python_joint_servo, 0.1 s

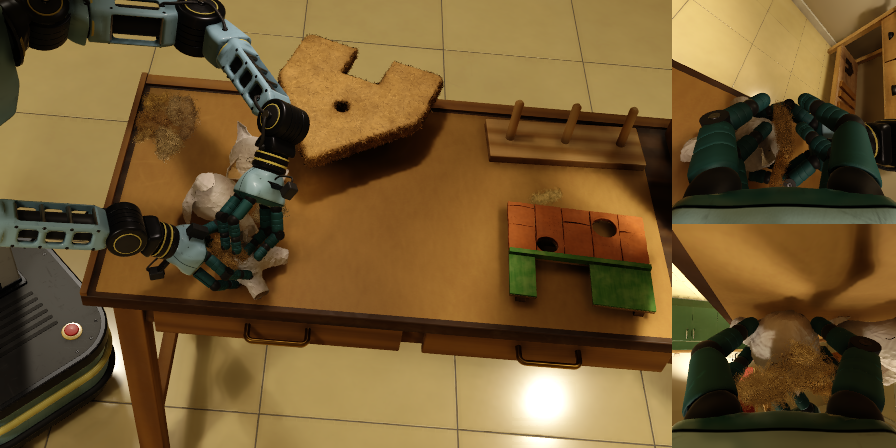R joints 86 -18 -114 47 -82 17 95, 558 280 37, 38 72 -59, -89 46 0, 53, tips 19 -34 131, 19 35 131, -19 44 131, -19 -42 131. L joints 66 64 -64 81 -59 60 -101, 589 275 111, 36 -69 -63, -38 -73 57, 28, tips 19 22 131, 19 -22 131, -19 -22 131, -19 22 131. Torso joints 562. Camera 1375 -338 1342, -45 47 -76, 67 74 7
right.servo_j([1.499, -0.312, -1.986, 0.828, -1.430, 0.293, 1.661])
right.gripper.move(0.053)
right.move_thumb(0.019, -0.034, 0.131)
right.move_index(0.019, 0.035, 0.131)
right.move_middle(-0.019, 0.044, 0.131)
right.move_ring(-0.019, -0.042, 0.131)
left.servo_j([1.156, 1.123, -1.122, 1.416, -1.035, 1.051, -1.765])
left.gripper.move(0.028)
left.move_thumb(0.019, 0.022, 0.131)
left.move_index(0.019, -0.022, 0.131)
left.move_middle(-0.019, -0.022, 0.131)
left.move_ring(-0.019, 0.022, 0.131)
torso.move(0.562)

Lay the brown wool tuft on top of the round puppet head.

right.servo_j([1.496, -0.314, -1.984, 0.824, -1.427, 0.295, 1.655])
right.gripper.move(0.038)
right.move_thumb(0.019, -0.032, 0.131)
right.move_index(0.018, 0.032, 0.131)
right.move_middle(-0.020, 0.038, 0.131)
right.move_ring(-0.020, -0.036, 0.131)
left.servo_j([1.154, 1.102, -1.130, 1.407, -1.045, 1.034, -1.762])
left.gripper.move(0.027)
